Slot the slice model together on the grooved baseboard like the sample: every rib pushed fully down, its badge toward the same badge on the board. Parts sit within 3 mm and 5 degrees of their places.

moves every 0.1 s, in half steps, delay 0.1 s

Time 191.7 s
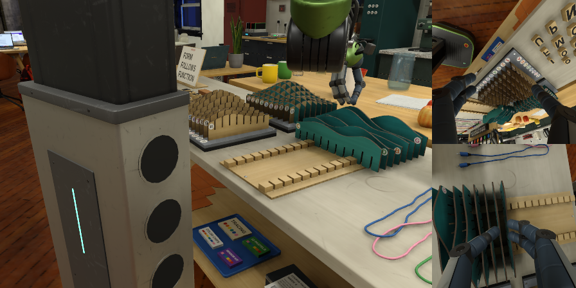C521 R588554471502593462412484455012t500485645i512514647m488514647e544513403 L438543532543590503535480592094t500556646i512445647m488445646e447519441

hold
hold
hold
hold
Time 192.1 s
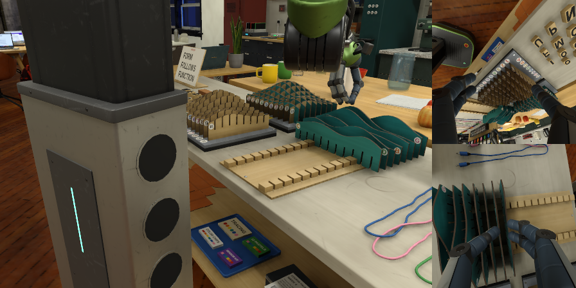C521 R588554471502593462412484455012t500485645i512514647m488514647e544513403 L437543532543590503535480592094t500556646i512445647m488445646e447519441

hold
hold
hold
hold
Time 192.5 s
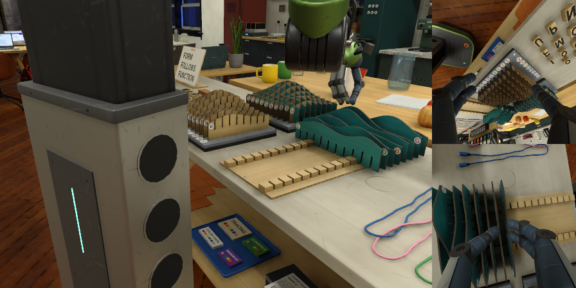C521 R588554471502593462412484455012t500485645i512514647m488514647e544513403 L438543532543590503535480592094t500556646i512445647m488445646e447519441

hold
hold
hold
R500492497
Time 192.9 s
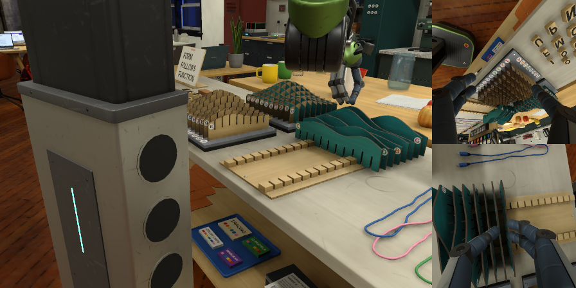C521 R588554471502593462412484455012t500485645i512514647m488514647e544513403 L438543532543590503535480592094t500556646i512445647m488445646e447519441

R500486497
R502492499
R503508500
R503540500
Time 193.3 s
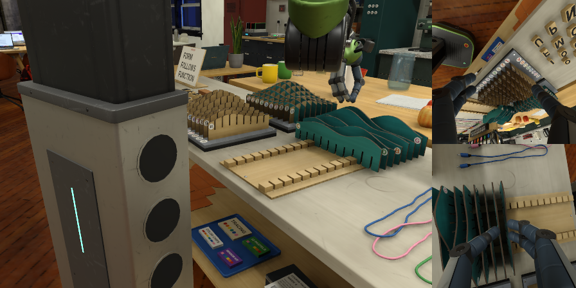C521 R588553471502593462412484455012t500485645i512514647m488514647e544512403 L438543532543590503535480592094t500556646i512445647m488445646e447519441

R504564502
R503572500
R503562500
R502546499
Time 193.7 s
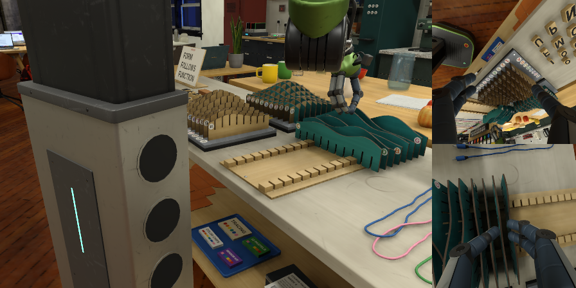C521 R589563472502592462412484455012t500485645i512514647m488514647e544512403 L438543532543590503535480592094t500556646i512445647m488445646e447519441

R500530497
R500518497
hold
hold
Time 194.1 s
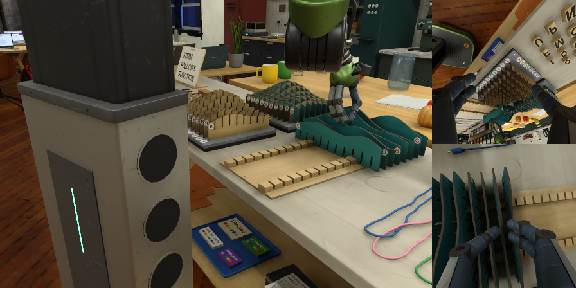C521 R589568472502593462412484455012t500485645i512514647m488514647e544513403 L438543532543590503535480592094t500556646i512445647m488445646e447519441

R500498497
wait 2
R499508496
R497518497500500503500
R499524498
R499524498
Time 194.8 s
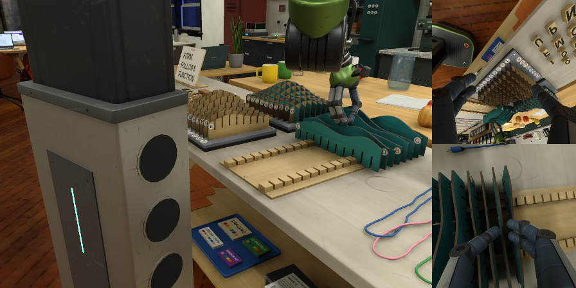C521 R589569472502593462412484455012t500485645i512514647m488514647e544513403 L438543532543590503535480592094t500556646i512445647m488445646e447519441

R502520499
R500514497
R500508497
hold
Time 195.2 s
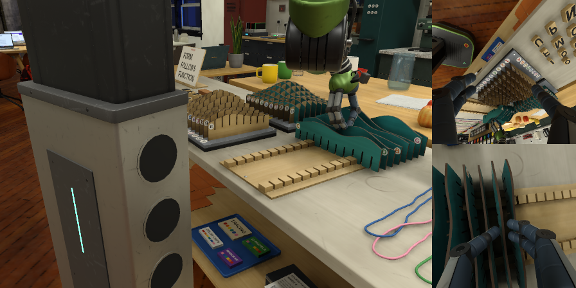C521 R589573472501592462412483455012t500485645i512514647m488514647e544512404 L438543532543590503535480592094t500556646i512445647m488445646e447519441

R500500497
Rt500504500i500496500m500496500
Rt500505500i500495500m500495500
Rt500505500i500495500m500495500
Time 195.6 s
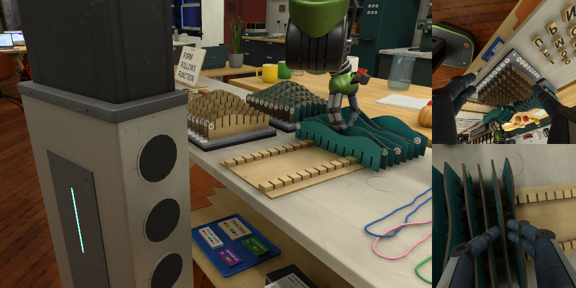C521 R589573472501593462412483455009t500486646i512512647m488512647e544512404 L438543532543590503535480592094t500556646i512445647m488445646e447519441

Rt500505500i500495500m500495500
Rt500505500i500495500m500495500
Rt500505497i500496498m500496498
Rt500515492i500488494m500489494
Rt500524485i500481489m500481489
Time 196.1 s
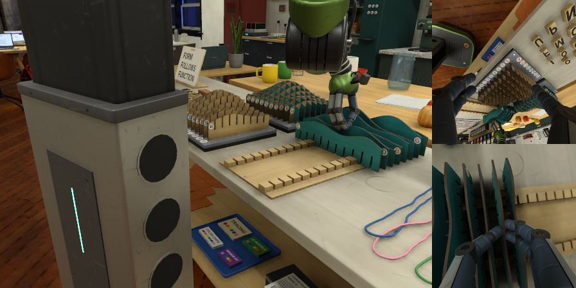C521 R589573472501593462412483455000t500491646i512508647m488508647e544512404 L438543532543590503535480592094t500556646i512445647m488445646e447519441

R500498497t500525484i500480489m500480489
R500492497i500480489m500480489
R500484497t500524486
R500472497i500479489
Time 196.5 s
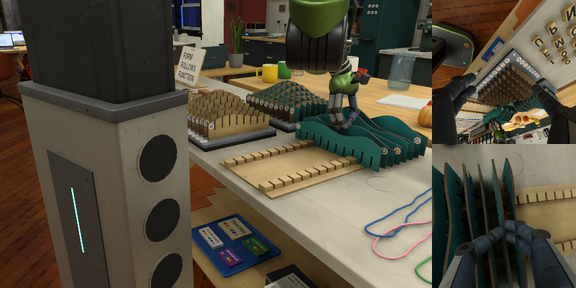C521 R589573472501593462412483455000t500493644i512507646m488507646e544512404 L438543532543590503535480592094t500556646i512445647m488445646e447519441

R500464497
R500460497
R500462497
R500470497
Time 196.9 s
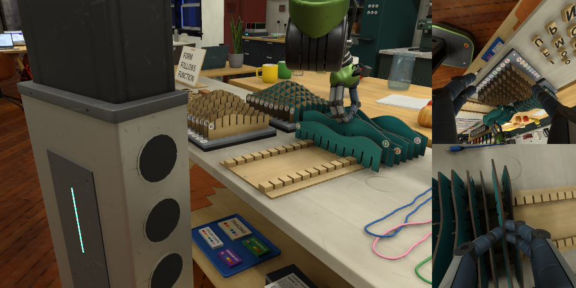C521 R589568472501593462412483455000t500493644i512507646m488507646e544512403 L438543532543590503535480592094t500556646i512445647m488445646e447519441

R500478497
hold
hold
hold
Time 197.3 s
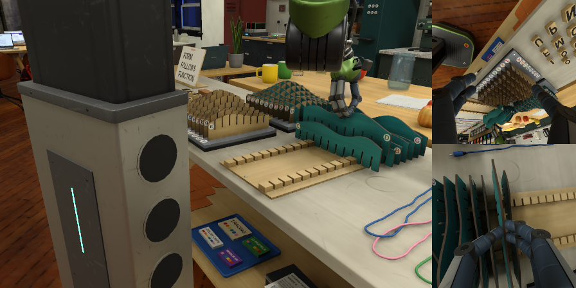C521 R589564472501593462412483455000t500493644i512507646m488507646e544512403 L438543532543590503535480592094t500556646i512445647m488445646e447519441

hold
R500486497
R500472497
R500442497
R497416497500502500500
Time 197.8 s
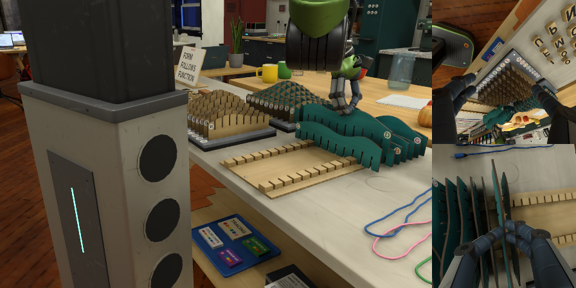C521 R589562472501593462412483455000t500493644i512507646m488507646e544512403 L438543532543590503535480592094t500556646i512445647m488445646e447519441

R486384496500512500500
R471370496500526500500
R449384504502548499500
R427416519506566498500
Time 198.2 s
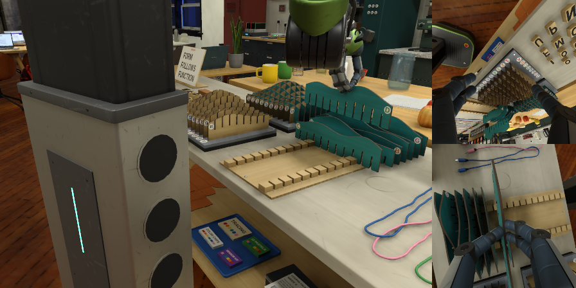C521 R586544472498593463409483462000t500493644i512507646m488507646e545511406 L438543532543590503535480592094t500556646i512445647m488445646e447519441

R421450558519574495500
R421474596530574493500
R426486627539568494500
R426490639546564499500t500523487m500479489
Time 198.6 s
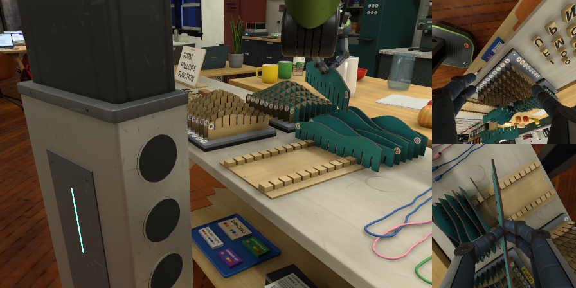C521 R573536482488596476401488499000t500493644i512507646m488507646e544508414 L438543532543590503535480592094t500556646i512445647m488445646e447519441

R421490640548562507500
R415490638547562516500
R405488630546564524500
R401486621542566532500
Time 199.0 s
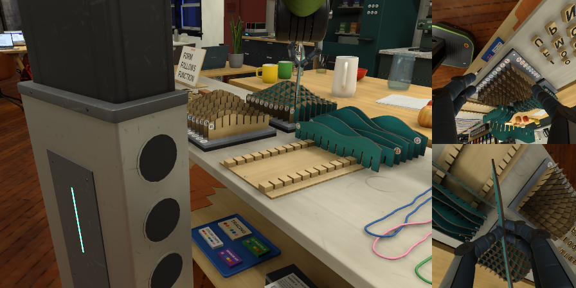C521 R558534509480597510409478534000t500493644i512507646m488507646e541500427 L438543532543590503535480592094t500556646i512445647m488445646e447519441

R396482607538568539500
R396478594531570544500
R397476580525570546500
R401474566518572550500
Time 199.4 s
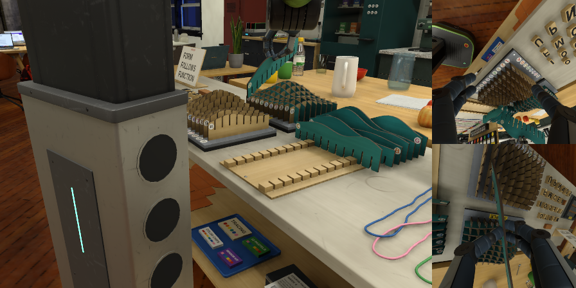C521 R543532525470589535431455556000t500493644i512507646m488507646e539496431 L438543532543590503535480592094t500556646i512445647m488445646e447519441

R404474551511572551500
R407474538504572551500
R411476524495570551500
R414478512488570551500
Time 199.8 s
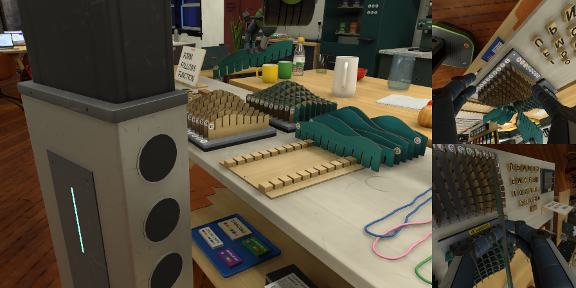C521 R527528535466577554473437573000t500493644i512507646m488507646e537494434 L438543532543590503535480592094t500556646i512445647m488445646e447519441

R419482499480570548500
R422488487473570546500
R425494472465568539500
R429502458460568533500
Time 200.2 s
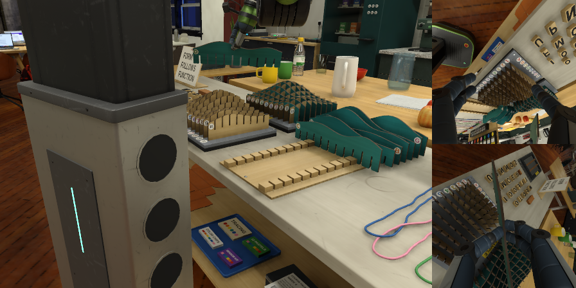C521 R512525535469576558525448582000t500493644i512507646m488507646e533495433 L438543532543590503535480592094t500556646i512445647m488445646e447519441

R434510446454568525500
R442518439453568518500t500522488i500478488
R454522442454566510500
R463526453457566502500
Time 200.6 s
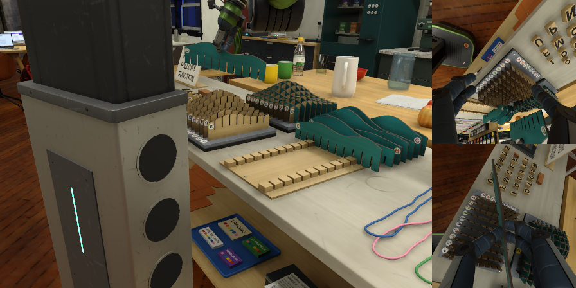C521 R502528526480586547561474575000t500492644i512507646m488507646e529498430 L438543532543590503535480592094t500556646i512445647m488445646e447519441

R472532479469564500500
R478540505480562498500
R485554520492550499500
R491566520497538500500
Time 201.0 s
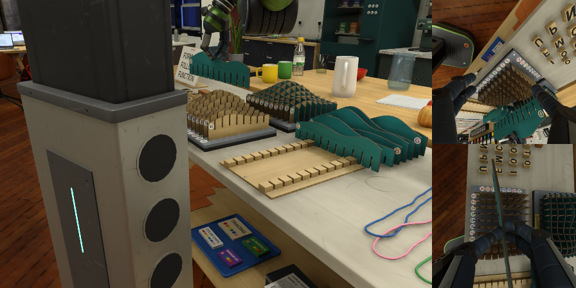C521 R498534525495593538583483552000t500492644i512507646m488507646e525498429 L438543532543590503535480592094t500556646i512445647m488445646e447519441

R496566511
R500558503
R502540499
R500526497
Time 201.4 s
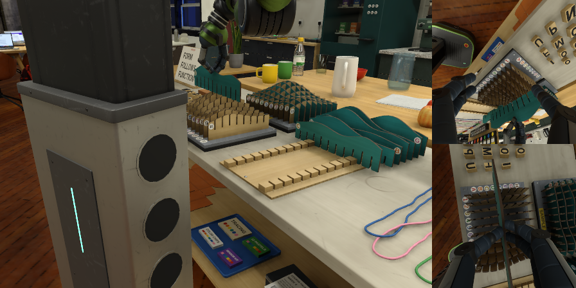C521 R498544527498593538588483545000t500492644i512507646m488507646e525499428 L438543532543590503535480592094t500556646i512445647m488445646e447519441

R500514497
hold
R500500497502500499500
hold
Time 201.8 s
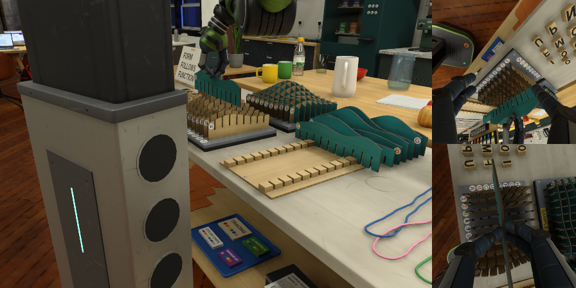C521 R498547527498593538588483545000t500492644i512507646m488507646e525499428 L438543532543590503535480592094t500556646i512445647m488445646e447519441

hold
hold
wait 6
R501502494497500500500
R502508496
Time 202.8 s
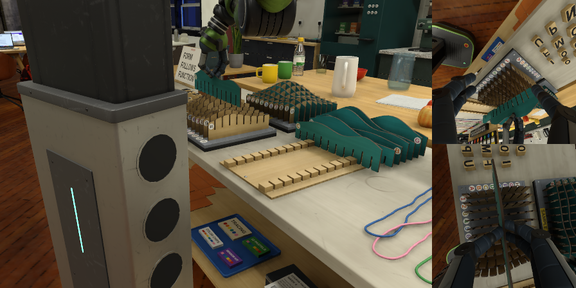C521 R498547527499592538588483544000t500492644i512507646m488507646e525499428 L438543532543590503535480592094t500556646i512445647m488445646e447519441

R502516496
R500522497
R500530497
R500534497
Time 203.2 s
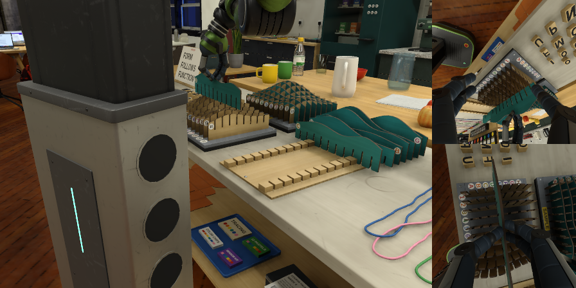C521 R498550527499593537588483545000t500492644i512507646m488507646e525499428 L438543532543590503535480592094t500556646i512445647m488445646e447519441

R499538496
R500538497500500500500
R499540496
R500538497
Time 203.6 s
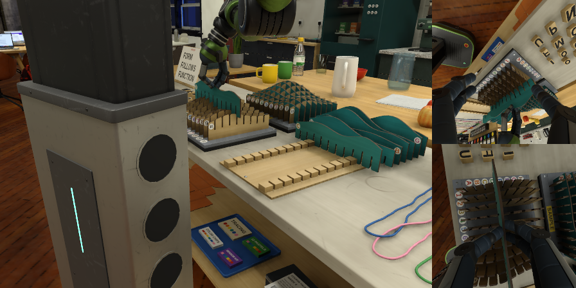C521 R498556527499593537588483545000t500492644i512507646m488507646e525499428 L438543532543590503535480592094t500556646i512445647m488445646e447519441

R500530497
R500522497
hold
hold
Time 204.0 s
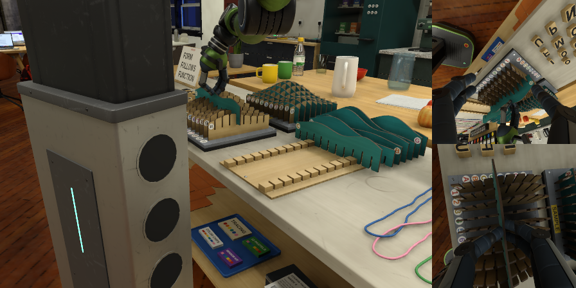C521 R498562527499593537588483545000t500492644i512507646m488507646e525498429 L438543532543590503535480592094t500556646i512445647m488445646e447519441

Ri500478487m500478488
hold
hold
hold
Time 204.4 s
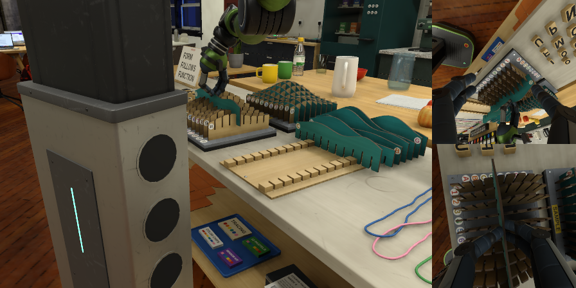C521 R498562527499593537588483545000t500492644i512507646m488507646e525498429 L438543532543590503535480592094t500556646i512445647m488445646e447519441

R500508497
R500518497
R502526496
R502526496t500517491i500483491m500483491
R502518496t500506498i500494498m500494498
